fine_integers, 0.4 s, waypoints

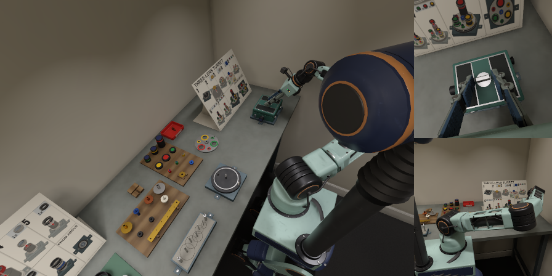R 286 -499 97, 59 0 -81, 0 -100 0, 41. Base. Camera 49 408 809, 42 -53 -74, -84 -53 -10
28607,-49948,9712,-29841,-76,-9801,4136,0,0,0

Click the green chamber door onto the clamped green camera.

28335,-49897,11414,-29830,-68,-9763,7031,4,1,0
